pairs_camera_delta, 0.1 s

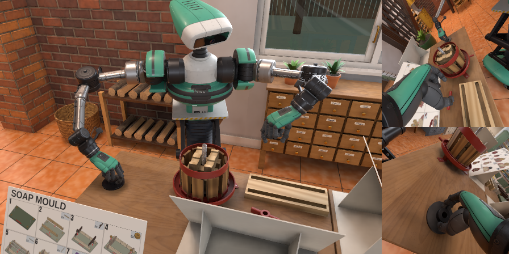R -321 214 1168, 1 86 50, 95 14 -27, 36, tips 15 20 125, 24 71 125, 6 71 125, -10 40 66, -21 39 60. L 289 44 985, 1 86 50, 100 -2 2, 28, tips 15 -17 124, 15 -76 125, 7 -43 74, -10 -41 66, -22 -39 60. Base. Camera 1598, -2 -86 -51

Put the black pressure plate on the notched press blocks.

R: position x=+0 y=+1 z=+0 rotation rx=+0.0 ry=+0.0 rz=-0.1 grip=-16 thumb thumb_x=+1 thumb_y=+6 thumb_z=-1 index index_x=+0 index_y=-3 index_z=-1 middle middle_x=+0 middle_y=-4 middle_z=-1 ring ring_x=+0 ring_y=+1 ring_z=+0 little little_x=+0 little_y=+0 little_z=+0 | L: position x=+0 y=+0 z=+0 grip=+1 thumb thumb_x=+0 thumb_y=+0 thumb_z=+0 index index_x=+0 index_y=+0 index_z=+0 middle middle_x=+0 middle_y=+0 middle_z=+0 ring ring_x=+0 ring_y=+0 ring_z=+0 little little_x=+0 little_y=+0 little_z=+0 | base forward=+0 left=+0 turn_left=+0.0
